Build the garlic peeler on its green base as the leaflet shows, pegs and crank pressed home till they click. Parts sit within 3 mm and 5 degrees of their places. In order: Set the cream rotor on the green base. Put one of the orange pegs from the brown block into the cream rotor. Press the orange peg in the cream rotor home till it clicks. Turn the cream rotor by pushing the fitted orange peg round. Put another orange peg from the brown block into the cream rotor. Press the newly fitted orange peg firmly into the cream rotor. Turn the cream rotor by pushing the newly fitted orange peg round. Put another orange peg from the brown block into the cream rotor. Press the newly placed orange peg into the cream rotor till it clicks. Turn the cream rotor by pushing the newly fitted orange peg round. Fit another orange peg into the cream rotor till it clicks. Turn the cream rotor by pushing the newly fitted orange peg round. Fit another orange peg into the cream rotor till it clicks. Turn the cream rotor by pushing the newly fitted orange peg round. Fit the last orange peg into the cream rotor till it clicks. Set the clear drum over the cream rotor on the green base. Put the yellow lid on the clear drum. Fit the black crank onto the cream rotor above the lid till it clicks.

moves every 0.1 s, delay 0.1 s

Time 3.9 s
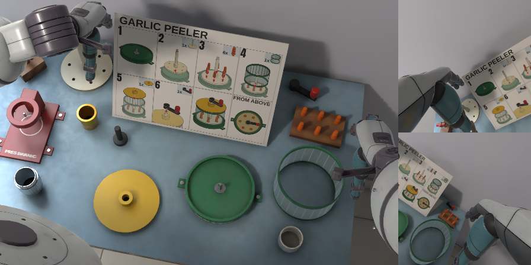C565 R588783357500600500515500599119t521486652i530630654m506630655e567644259 L446778426500600500485500401119t522514652i530370654m506370654e334760377

hold
R500498500 L500497500e502503500
R500492500e499493499 L500491500e506507499
R500484500e499486498 L500484500e509507498
R500477500501500500500e498479498 L500477500501500500500e511502497
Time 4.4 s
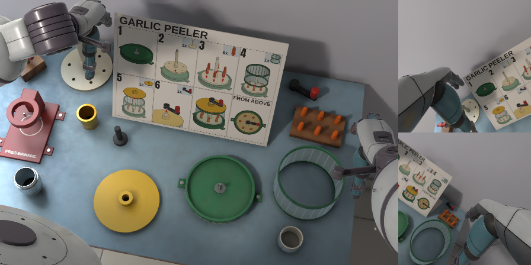C565 R588779357500600500515500599119t521486652i530630654m506630655e567641258 L446774426500600500485500401119t522514652i530370654m506370654e336762377

R500472500e494474500 L500471500e512496497
R500470500e492472500 L500469500e511492497
R500473500e495474500 L501472499e509489497
R500476500500500500500e498476499 L500476500e507486495
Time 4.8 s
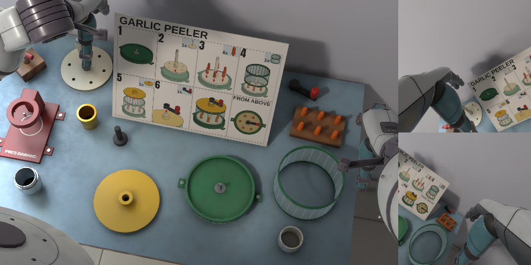C565 R588768357500600501515499599119t521486652i530630654m506630655e564631258 L446762426500600501485501401119t522514652i530370654m506370654e341759376

R500477500e500477499 L500477500501500500500e506485494
R500476500501500500500e500477499 L500476500e505484494
R500478500e502478498 L500478499e504483493
R500478500e502478498 L500478500e505482493
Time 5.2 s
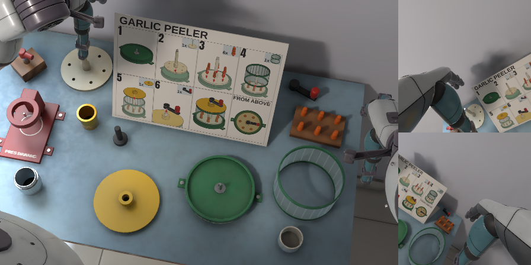C565 R588758357500600502515498599119t521486652i530630654m506630655e564621257 L446753426500600501485501401119t522514652i530370654m506370654e343752374

R500478499e501478499 L500477500e506483492
R500478500e501478499 L501478500e506483491
R500479500e501478500 L500479500e506483489
R500480500e502479501 L500481500e506485488
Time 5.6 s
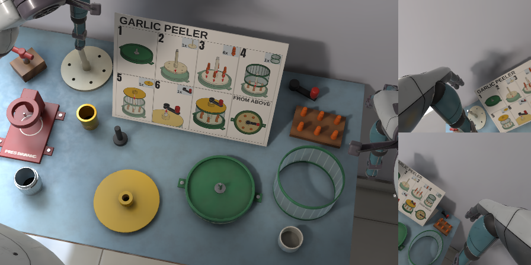C565 R588750357500600502515498599119t521486652i530630654m506630655e565613257 L446744426500600501484501401119t522514652i530370654m506370654e345745370

R500483500e503480502 L500484500e507487486
R500491500499500500500e507486504 L500493500499500501500e507491483
R500499501498500500500e506493507 L500502501e508502486
R501504501e503499505 L500507501499500500500e506508493
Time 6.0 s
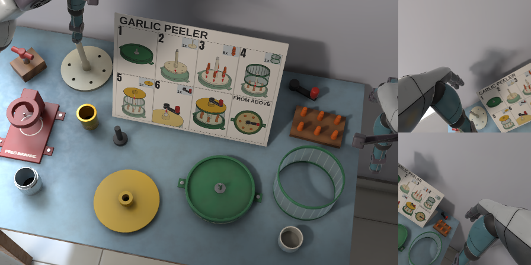C565 R588745357500600501515499599119t521486652i530630654m506630655e566606258 L446739426500600501484500401119t522514652i530370654m506370654e348741364

Re500502503 Le503510499
L500499501
hold
hold
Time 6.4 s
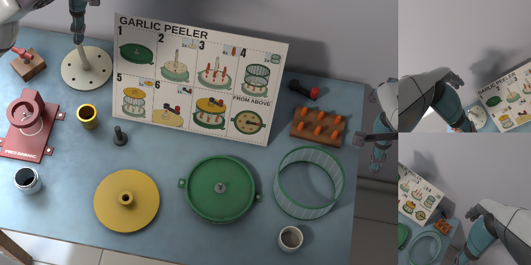C565 R588746358500600500515500599119t521486652i530630654m506630655e566607260 L446741426500600500484500401119t522514652i530370654m506370654e349744364

Rt500502501i500498501m500498500 L499502500t500498501i500502501m500502500
Rt500505501i500495501m500494500 L498505503500501500500t500495501i500505501m500506500
Rt500508501i500492501m500491500 L496510506500503500500t500492501i500508501m500509500
Rt500510501i500491500m500490500 L495513507500504500500t500490501i500509500m500510500
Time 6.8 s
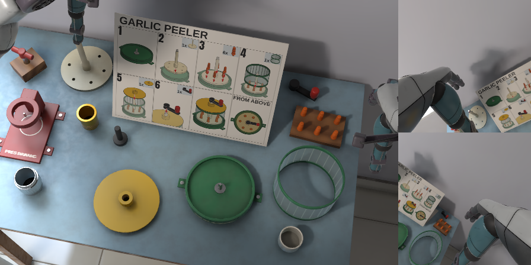C565 R588746357500600500515500599112t522492653i530624655m506624654e566607259 L445744427500600500483500402112t522508653i530376655m506376654e347745363

Rt500510500i500490500m500490500 L493516508500505500500t500490500i500510500m500510500
Rt500510500i500490500m500490500 L492518508500507500500t499490500i500510500m500511500
Rt500510500i500490500m500489500 L491520510501509500500t499490500i500510500m500511500
Rt500511500i500490500m500489500 L491523511501510500500t500489500i500510500m500511500
